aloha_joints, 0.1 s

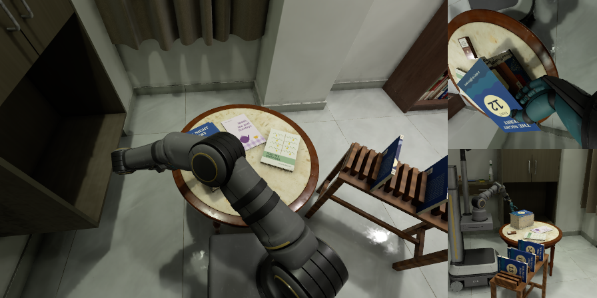R joints -37 60 30 72 -71 88 -44, 451 262 627, 63 -78 -6, -4 5 -100, 22, tips 13 22 105, 20 57 105, 5 57 106. Torso joints 267. Base. Camera 14 156 1231, 60 -3 -80, -5 -100 0
[-0.639, 1.039, 0.516, 1.263, -1.235, 1.539, -0.775, 0.28, 0.013, 0.022, 0.105, 0.020, 0.057, 0.105, 0.005, 0.057, 0.106, 0.267, 0.000, 0.000, 0.000]

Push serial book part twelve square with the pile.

[-0.630, 1.035, 0.513, 1.270, -1.237, 1.531, -0.776, 0.28, 0.013, 0.022, 0.105, 0.020, 0.057, 0.105, 0.005, 0.057, 0.106, 0.267, 0.000, 0.000, 0.001]
